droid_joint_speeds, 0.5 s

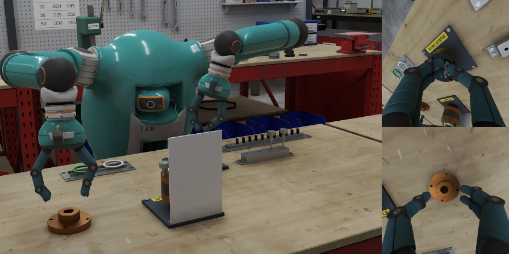R joints 105 71 -73 58 -89 87 -63, 650 -428 937, 14 -5 -99, -26 -96 1, 58, tips 0 -38 145, 12 37 146, -12 37 146. L joints 122 54 -80 106 -66 73 124, 436 3 964, -10 -27 -96, 65 71 -27, 5, tips 0 12 145, 12 -11 147, -12 -10 147. Torso joints 405. Base. Camera 1627 -632 1320, -86 43 -26, 45 89 -2

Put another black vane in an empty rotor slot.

[0.01, 0.00, 0.00, 0.01, 0.00, 0.01, 0.00, 0.54, 0.000, 0.000, 0.000, 0.000, 0.000, 0.000, 0.000, 0.000, 0.000, -0.24, 0.21, 0.14, 0.18, 0.07, 0.42, -1.67, 0.96, 0.000, 0.000, 0.000, 0.000, 0.000, 0.000, 0.000, 0.000, 0.000, -0.002, 0.000, 0.000, 0.000]
